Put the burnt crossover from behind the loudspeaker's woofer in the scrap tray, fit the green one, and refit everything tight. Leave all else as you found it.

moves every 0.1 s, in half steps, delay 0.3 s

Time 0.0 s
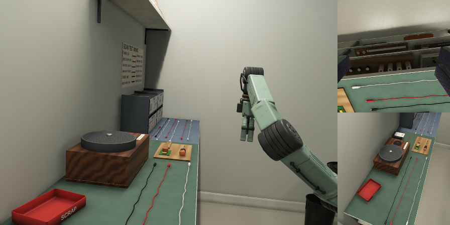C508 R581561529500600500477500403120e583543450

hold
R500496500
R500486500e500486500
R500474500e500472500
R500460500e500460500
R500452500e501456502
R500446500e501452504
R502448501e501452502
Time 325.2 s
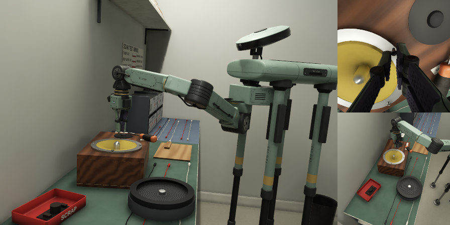C508 R449568563500600500545500589007e530519526

R501498502500386500500e500502500
R501498502500386500500
R500500500500384500500e500502500
R500500500500384500500e498502499
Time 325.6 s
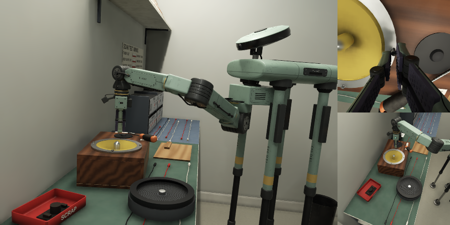C508 R449568563500600500466500594007e530519525

R500500500500384500500e498500501
R502498501500388500500e498502501
R501498502500394500500
R501500502500410500500
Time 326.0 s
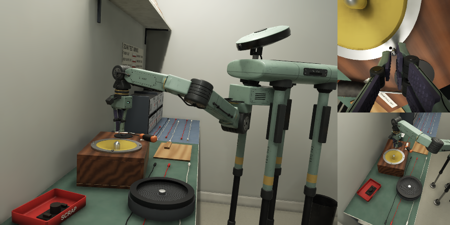C508 R449567563500600500408500539007e530519526

R500500500498434499500
R500500500500464500500
R500500500500488500500
hold
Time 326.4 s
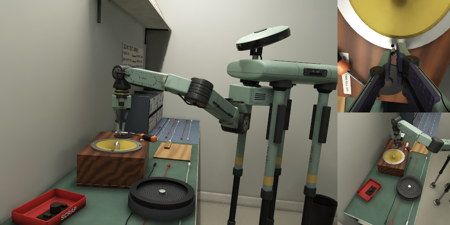C508 R449567564500600500404500471007e530517527

R500500500500500500500
R500502500
R500516500
R500530500
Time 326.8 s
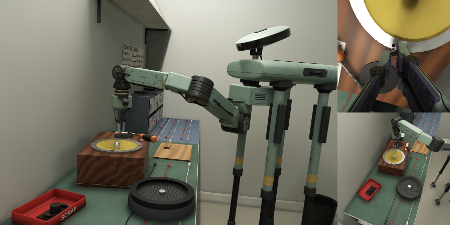C508 R449567564500600499408500462007e530517527

R500534500
R500526500
R502512501
hold
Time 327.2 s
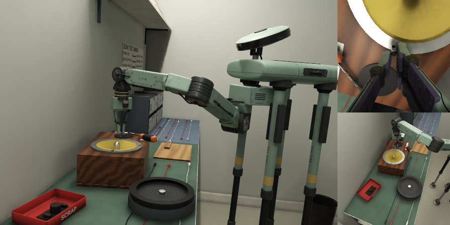C508 R449571564500600499408500462007e530518526

R500500500
hold
hold
R500504500
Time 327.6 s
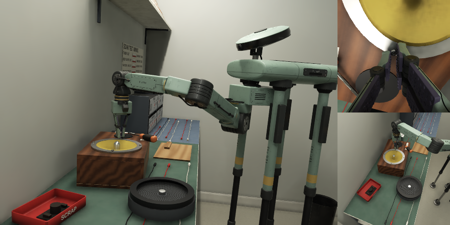C508 R449574564501600500408500462007e530519525

R500510500500508500500e497512495
R502510501500546500500e496522491
R504506501500590500500
R504502499500614500500
R505502497500618500500
R505502497500618500500
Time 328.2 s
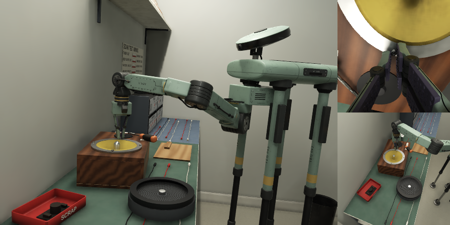C508 R449575564501600500404500473007e530521524

R503502495500618500500
R502502494500620500500
R502502494500618500500
R500502494500618500500
